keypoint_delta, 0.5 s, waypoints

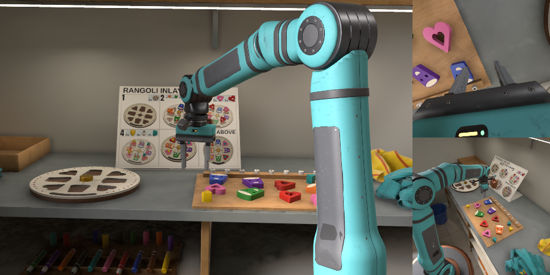R -27 341 1333, -1 100 0, -98 -1 18, 58. Camera 404, 0 19 98, 100 -2 0

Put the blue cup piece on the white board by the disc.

R566506505500499503500500501
